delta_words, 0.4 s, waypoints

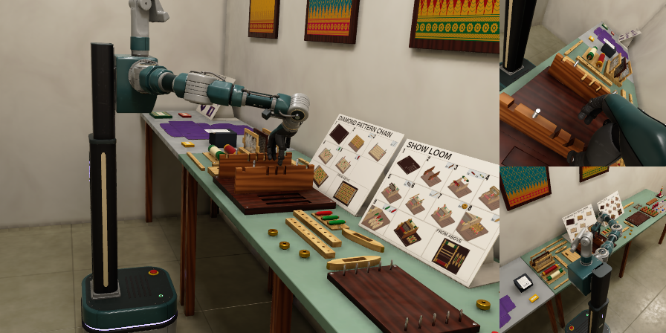R 111 411 1720, -3 100 1, -33 -2 94, 52, tips 15 13 125, 24 80 125, 7 80 125, -10 40 66, -21 39 60. Base. Camera 1348, 1 25 97, 100 -5 0

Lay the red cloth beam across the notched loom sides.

R left 23 up 31 away 72 cw 12 close 1t500500500i500499500m500499500r500500500l500500500 B500501500
